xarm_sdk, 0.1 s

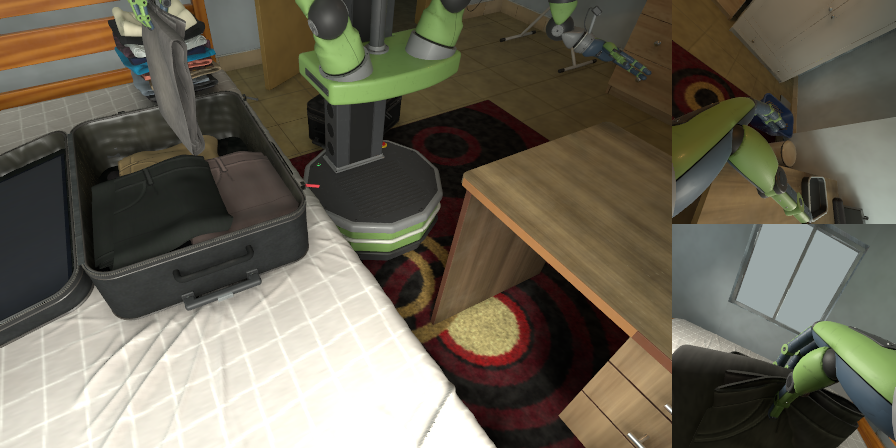R 178 -748 554, 15 -50 -86, 1 -86 50, 24, tips 9 2 146, 26 40 142, 7 41 143. L 601 493 351, 99 -6 -11, -1 -90 43, 118, tips 15 27 141, 23 -110 144, 6 -110 144. Camera 1287 -835 935, -63 32 -71, 46 89 0
right.set_servo_cartesian([178.1, -747.7, 553.5, 149.5, -7.0, 5.1])
right.set_gripper_position(173)
right.move_thumb(9.2, 1.6, 146.4)
right.move_index(25.7, 39.8, 141.8)
right.move_middle(6.5, 41.4, 142.8)
left.set_servo_cartesian([601.4, 492.7, 351.5, 104.5, -63.6, 73.4])
left.set_gripper_position(850)
left.move_thumb(15.1, 27.5, 140.9)
left.move_index(23.1, -110.2, 143.8)
left.move_middle(6.1, -110.3, 143.7)

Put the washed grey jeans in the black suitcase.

right.set_servo_cartesian([123.6, -805.7, 553.5, 148.0, -4.9, 3.3])
right.set_gripper_position(67)
right.move_thumb(16.0, 21.7, 149.5)
right.move_index(18.5, 28.1, 134.7)
right.move_middle(5.2, 34.1, 137.7)
left.set_servo_cartesian([601.4, 492.8, 351.6, 104.5, -63.5, 73.4])
